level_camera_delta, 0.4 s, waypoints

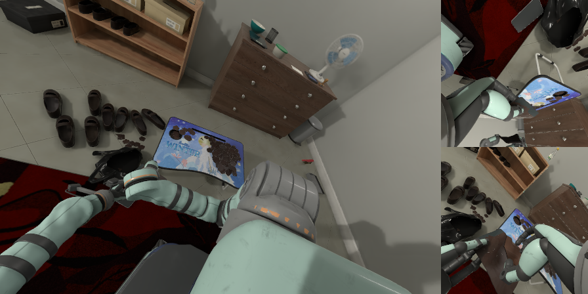R -21 593 240, 0 100 0, 14 0 99, 21, tips 14 16 90, 14 63 91, 5 36 60. L -68 630 239, 37 -4 93, -44 -89 14, 0, tips 13 -33 104, 18 -41 105, 3 -44 105. Camera 1066, 35 73 58, 90 -44 0

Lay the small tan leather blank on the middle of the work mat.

R501514499500500500499t500501500i500500500m500500500 L500500500498500486500t502485494i498513493m500503499
